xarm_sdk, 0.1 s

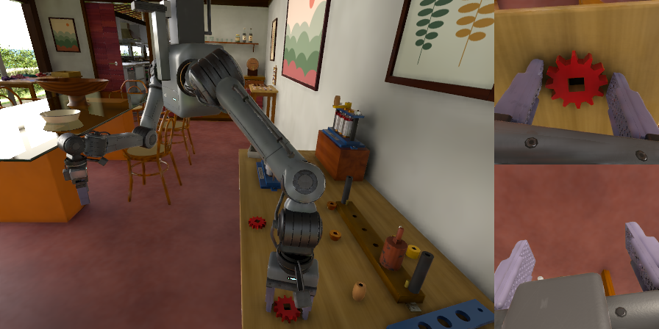R 461 42 783, 0 0 -100, 0 -100 0, 94. L 109 823 813, 0 0 -100, 72 -69 0, 64. Base. Camera 394 1085 1303, -50 -77 -40, -85 53 4
right.set_servo_cartesian([461.2, 42.2, 783.5, -180.0, 0.0, 0.0])
right.set_gripper_position(850)
left.set_servo_cartesian([108.5, 823.3, 813.3, 179.8, -0.1, 46.3])
left.set_gripper_position(582)
base.move(0.0, 0.0, 0.0)

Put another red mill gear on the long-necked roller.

left.set_gripper_position(391)
base.move(0.0, -0.1, 0.0)
